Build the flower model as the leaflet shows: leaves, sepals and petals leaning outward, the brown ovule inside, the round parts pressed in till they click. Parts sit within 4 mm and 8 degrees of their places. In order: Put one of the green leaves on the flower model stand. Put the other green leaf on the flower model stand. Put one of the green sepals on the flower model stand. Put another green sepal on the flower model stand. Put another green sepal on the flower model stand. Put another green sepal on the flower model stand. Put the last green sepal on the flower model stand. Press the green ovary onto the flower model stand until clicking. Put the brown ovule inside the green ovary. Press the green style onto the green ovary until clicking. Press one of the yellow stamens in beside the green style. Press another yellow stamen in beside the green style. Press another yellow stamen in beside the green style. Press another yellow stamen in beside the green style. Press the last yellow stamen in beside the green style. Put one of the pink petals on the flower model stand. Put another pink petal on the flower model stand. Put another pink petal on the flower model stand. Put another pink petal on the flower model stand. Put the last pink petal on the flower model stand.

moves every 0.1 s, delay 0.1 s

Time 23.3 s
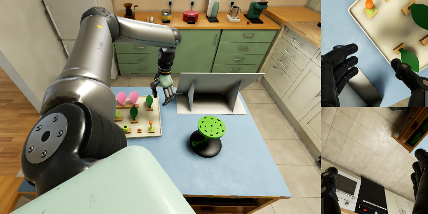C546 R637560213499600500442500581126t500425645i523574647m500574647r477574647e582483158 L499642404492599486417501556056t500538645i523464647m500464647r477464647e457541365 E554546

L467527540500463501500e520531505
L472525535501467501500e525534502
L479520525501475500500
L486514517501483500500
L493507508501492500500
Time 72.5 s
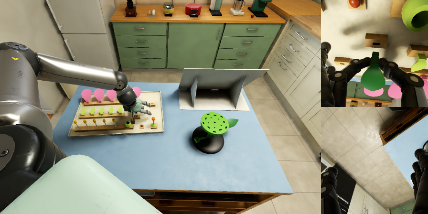C548 R634560263499600500416500555126t500425645i523574647m500574647r477574647e602483193 L467665393503589545400504497009t500515645i523422645m500488646r477422645e406557339 E534548

hold
hold
L500503494
L500506491
L500505493
L500502497
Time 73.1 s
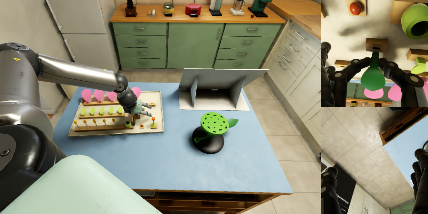C548 R634560263499600500416500555126t500425645i523574647m500574647r477574647e602483193 L467666391502589545400504497009t500515645i523422645m500488646r477422645e406558339 E534548

L500502498
L499502499
L499503499
L500504498
L500503498
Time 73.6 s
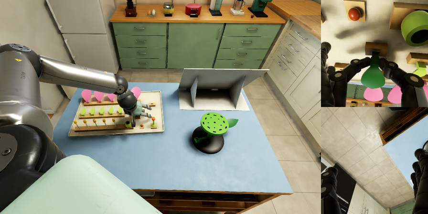C548 R634560263499600500416500555126t500425645i523574647m500574647r477574647e602483193 L467668391502589545400504497009t500515645i523422645m500488646r477422645e406559339 E534548

L500500499
hold
hold
hold
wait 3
L499501498
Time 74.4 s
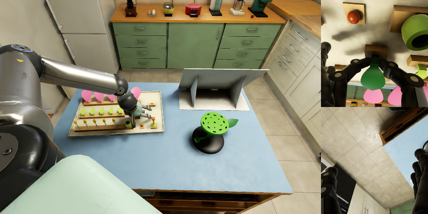C548 R634560263499600500416500555126t500425645i523574647m500574647r477574647e602483193 L467669391503589545400504497009t500515645i523422645m500488646r477422645e407559339 E534548

L499503498
hold
L500502498t500488495m500519491
Lt500496499m500507498
Lt500501500m500499500
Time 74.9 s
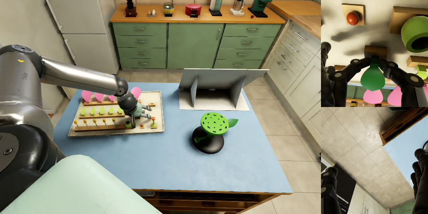C548 R634560263499600500416500555126t500425645i523574647m500574647r477574647e602483193 L467670391502589545400504497009t500515644i523422645m500488646r477422645e407559340 E534548

hold
Lt500501500m500500499
Lt500502500
Lt500504500m500498499
Lt500509501i500492496m500493500r500492496
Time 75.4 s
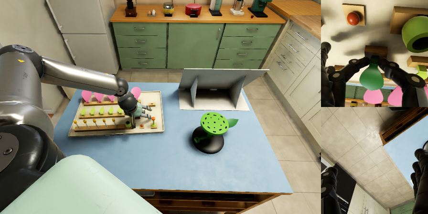C548 R634560263499600500416500555126t500425645i523574647m500574647r477574647e602483193 L467670391502589545400504497013t500516644i523422645m500485646r477422645e407559340 E534548

Lt500512501i500484491m500491500r500486492
Lt500512501i500484490m500494500r500486492
Lt500512501i500485490m500498500r500487491
Lt500505501r500489491
Lt500499501i500493495r500492493
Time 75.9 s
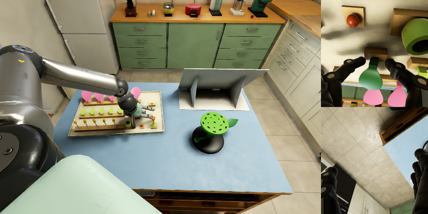C548 R634560263499600500416500555126t500425645i523574647m500574647r477574647e602483193 L467670390502589545400504497033t500528644i523402633m500477646r477405635e407560340 E534548

L500494499t500496500r500494496
L500489499
L500485499i500498498
L500484499i500498498
L500489499t500499500
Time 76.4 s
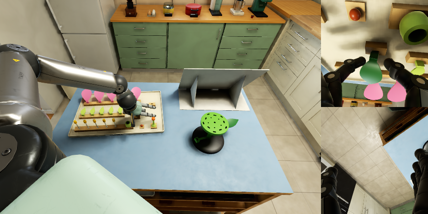C548 R634560263499600500416500555126t500425645i523574647m500574647r477574647e602483193 L467666390503589545400504497030t500525645i523399631m500477646r477398629e405558339 E534548

L500496499
hold
hold
hold
Lt500507503i500501501m500493503r500504503
Lt500524505i500509507m500479504r500512509
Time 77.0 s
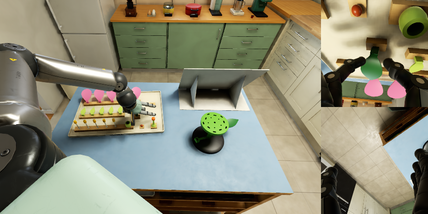C548 R634560263499600500416500555126t500425645i523574647m500574647r477574647e602483193 L467664390503589545400504497029t500524645i523399631m500477646r477398629e405558338 E534548

Lt500537503i500519512m500462502r500522514
Lt500541499i500519512m500461499r500523514
Lt500530496i500518509m500473497r500517509
Lt500518496m500483496
Lt500510496
